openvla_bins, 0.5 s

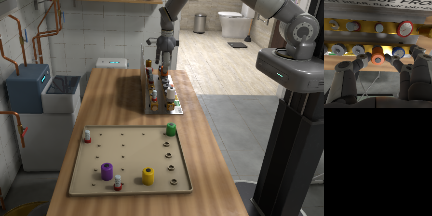R 13 -213 1590, -6 87 50, -10 -50 86, 30, tips 0 -29 175, 30 95 176, 0 25 177, -30 103 174. Base. Camera 677, 6 -88 -47

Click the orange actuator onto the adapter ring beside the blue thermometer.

128 133 131 128 128 128 26 128 131 127 128 127 128 128 124 125 128 128 128 128 128 128
